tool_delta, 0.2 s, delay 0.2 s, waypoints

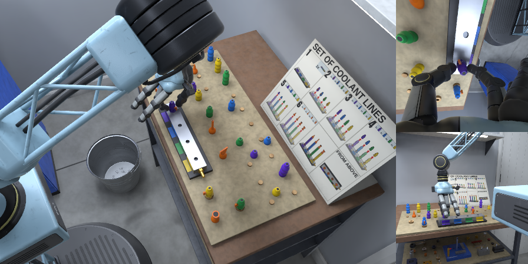R -87 876 703, -13 99 -8, -86 -15 -48, 24, tips 0 -25 176, 30 125 157, 0 22 179, -30 124 157. Base. Camera 957, 0 83 56, 100 0 0

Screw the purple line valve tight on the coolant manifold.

R500500500500500501478t500518494i500495505m500474489r500496504 B500500500
